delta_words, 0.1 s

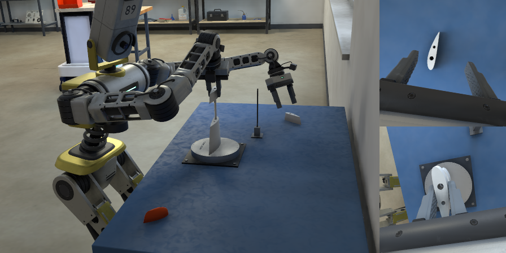R 64 453 1508, 8 93 36, 98 0 -21, 20. L 377 599 1792, 26 89 -37, -81 -1 -59, 80. Base. Camera 681, -2 36 93, 100 5 0

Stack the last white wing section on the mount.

R right 0 tipaway 0 close 20 L right 18 down 5 away 6 ccw 1 B500500500
